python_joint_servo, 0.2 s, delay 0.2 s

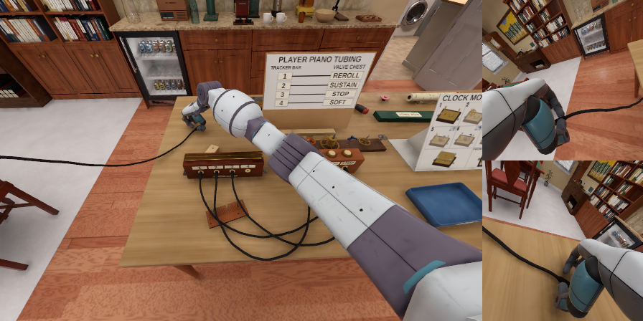R joints 86 2 -50 46 53 -58 -22, 944 117 806, 2 -2 -100, 63 77 -1, 11, tips 24 36 133, 26 81 135, 9 54 92. L joints 24 64 34 131 54 -108 46, 506 546 1122, 0 -1 -100, -85 -53 1, 0, tips 24 -44 134, 28 -68 136, 9 -56 79. Torso joints 450. Base. Head -8 50. Camera 207 -11 1401, 64 -9 -77, -14 -99 0
right.servo_j([1.505, 0.027, -0.867, 0.809, 0.930, -1.011, -0.383])
right.gripper.move(0.011)
right.move_thumb(0.024, 0.036, 0.133)
right.move_index(0.026, 0.081, 0.135)
right.move_middle(0.009, 0.054, 0.092)
left.servo_j([0.419, 1.120, 0.600, 2.283, 0.948, -1.891, 0.809])
left.gripper.move(0.000)
left.move_thumb(0.024, -0.044, 0.134)
left.move_index(0.028, -0.068, 0.136)
left.move_middle(0.009, -0.056, 0.079)
torso.move(0.450)
base.move(0.000, 0.000, 0.000)
head.move(-0.138, 0.873)

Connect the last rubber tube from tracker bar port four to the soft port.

right.servo_j([1.499, 0.021, -0.866, 0.793, 0.929, -0.996, -0.395])
right.move_index(0.026, 0.081, 0.136)
left.servo_j([0.419, 1.119, 0.599, 2.282, 0.949, -1.890, 0.809])
left.move_thumb(0.026, -0.061, 0.127)
left.move_index(0.033, -0.046, 0.118)
left.move_middle(0.009, -0.055, 0.080)
